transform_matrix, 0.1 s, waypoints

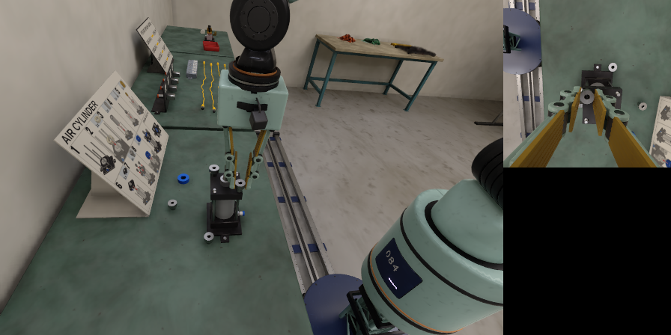R 577 -160 1041, 0 -1 -100, 99 -10 0, 24. Camera 660 254 1433, -19 -74 -64, -98 14 12
matrix: 0.104 0.995 -0.004 0.577 0.995 -0.104 -0.008 -0.160 -0.009 -0.003 -1.000 1.041; gripper: 0.024

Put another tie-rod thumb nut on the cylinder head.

matrix: 0.689 0.724 -0.002 0.577 0.724 -0.689 0.002 -0.161 0.000 -0.003 -1.000 1.039; gripper: 0.015
